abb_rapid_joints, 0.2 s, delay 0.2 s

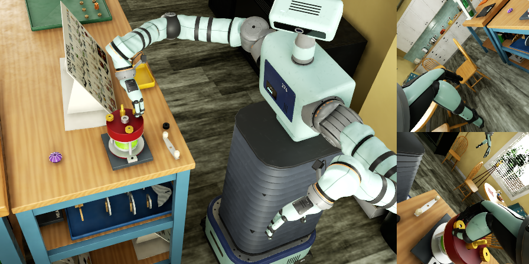R joints 77 56 -49 83 139 -94 -22, 543 -152 154, 0 0 -100, -3 100 0, 17, tips 15 26 104, 20 55 105, 5 56 105. L joints -28 84 66 123 121 -98 52, 356 449 248, 0 0 -100, -100 0 0, 81, tips 13 10 103, 18 -89 104, 3 -90 105. Torso joints 214. Base. Camera 854 865 1188, -33 -60 -73, -91 40 8
T_ROB_R: MoveAbsJ [76.9,55.7,-49.0,82.9,138.9,-94.3,-22.1], vmax, fine, tool0;
T_ROB_R: g_MoveTo 16.6;
T_ROB_R: Set_thumb [15.0,26.0,104.1];
T_ROB_R: Set_index [20.5,54.6,105.4];
T_ROB_R: Set_middle [4.7,55.7,105.0];
T_ROB_L: MoveAbsJ [-27.8,83.6,65.6,122.8,120.9,-98.4,52.4], vmax, fine, tool0;
T_ROB_L: g_MoveTo 80.6;
T_ROB_L: Set_thumb [12.7,10.3,103.3];
T_ROB_L: Set_index [17.8,-89.0,104.3];
T_ROB_L: Set_middle [3.4,-89.5,105.3];
Set_torso [214.5];
Set_base [0.0,0.0,0.0];

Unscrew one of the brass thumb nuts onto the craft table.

T_ROB_R: MoveAbsJ [77.5,54.5,-48.9,80.5,141.7,-98.1,-25.6], vmax, fine, tool0;
T_ROB_R: g_MoveTo 21.4;
T_ROB_R: Set_thumb [14.4,22.9,103.2];
T_ROB_R: Set_index [20.8,57.9,105.0];
T_ROB_R: Set_middle [2.8,59.1,104.0];
T_ROB_L: MoveAbsJ [-27.9,83.5,65.8,123.0,121.0,-98.6,52.5], vmax, fine, tool0;
Set_base [0.0,0.1,0.0];
